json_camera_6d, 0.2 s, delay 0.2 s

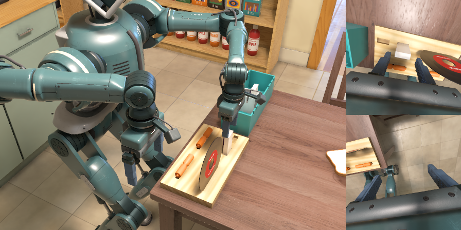R -63 112 872, 1 78 62, -46 56 -69, 110. L 186 42 1220, 1 79 62, -48 55 -68, 58. Base. Camera 929, -1 -78 -62
{"right": {"position": [-0.063, 0.112, 0.872], "rotation": [0.890, 0.278, -0.362, -0.456, 0.557, -0.694], "gripper": 0.110}, "left": {"position": [0.186, 0.042, 1.220], "rotation": [0.875, 0.292, -0.385, -0.483, 0.546, -0.685], "gripper": 0.058}, "base": [0.000, 0.000, 0.000]}

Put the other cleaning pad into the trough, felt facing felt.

{"right": {"position": [-0.063, 0.112, 0.872], "rotation": [0.890, 0.278, -0.362, -0.456, 0.558, -0.694], "gripper": 0.110}, "left": {"position": [0.187, 0.061, 1.237], "rotation": [0.875, 0.292, -0.386, -0.484, 0.546, -0.684], "gripper": 0.048}, "base": [0.000, 0.000, 0.000]}
